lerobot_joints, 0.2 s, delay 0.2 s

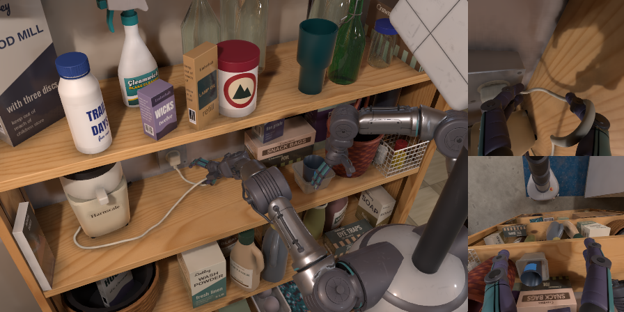R joints 155 -2 52 84 -18 -79 -37, 275 19 184, 0 0 -100, 0 100 0, 83, tips 0 -50 96, 8 49 97, -8 49 97. L joints 117 8 13 63 88 37 -80, 555 272 47, 66 48 -58, -47 -34 -81, 48, tips 0 29 96, 8 -30 97, -8 -31 97. Torso joints 506. Camera -321 538 927, 69 -30 -67, -39 -92 0
{"right_j1.pos": 155.5, "right_j2.pos": -2.1, "right_j3.pos": 52.0, "right_j4.pos": 84.5, "right_j5.pos": -18.2, "right_j6.pos": -78.8, "right_j7.pos": -36.7, "right_grip.pos": 100, "right_thumb_x.pos": 0.0, "right_thumb_y.pos": -49.8, "right_thumb_z.pos": 96.1, "right_index_x.pos": 7.6, "right_index_y.pos": 49.0, "right_index_z.pos": 96.9, "right_middle_x.pos": -7.6, "right_middle_y.pos": 49.0, "right_middle_z.pos": 96.9, "left_j1.pos": 117.1, "left_j2.pos": 8.2, "left_j3.pos": 13.1, "left_j4.pos": 62.8, "left_j5.pos": 87.8, "left_j6.pos": 37.0, "left_j7.pos": -79.8, "left_grip.pos": 58, "left_thumb_x.pos": 0.0, "left_thumb_y.pos": 28.9, "left_thumb_z.pos": 96.1, "left_index_x.pos": 7.6, "left_index_y.pos": -30.4, "left_index_z.pos": 96.9, "left_middle_x.pos": -7.6, "left_middle_y.pos": -31.4, "left_middle_z.pos": 96.8, "t1.pos": 505.8}

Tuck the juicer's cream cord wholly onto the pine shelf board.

{"right_j1.pos": 155.6, "right_j2.pos": -2.1, "right_j3.pos": 52.0, "right_j4.pos": 84.7, "right_j5.pos": -18.2, "right_j6.pos": -78.7, "right_j7.pos": -36.5, "right_grip.pos": 100, "right_thumb_x.pos": 0.0, "right_thumb_y.pos": -49.8, "right_thumb_z.pos": 96.1, "right_index_x.pos": 7.6, "right_index_y.pos": 49.0, "right_index_z.pos": 96.9, "right_middle_x.pos": -7.6, "right_middle_y.pos": 49.0, "right_middle_z.pos": 96.9, "left_j1.pos": 137.5, "left_j2.pos": 7.7, "left_j3.pos": 10.6, "left_j4.pos": 93.4, "left_j5.pos": 86.1, "left_j6.pos": 37.4, "left_j7.pos": -68.4, "left_grip.pos": 67, "left_thumb_x.pos": 0.0, "left_thumb_y.pos": 36.2, "left_thumb_z.pos": 95.0, "left_index_x.pos": 7.6, "left_index_y.pos": -31.4, "left_index_z.pos": 96.9, "left_middle_x.pos": -7.6, "left_middle_y.pos": -30.3, "left_middle_z.pos": 96.7, "t1.pos": 506.1}
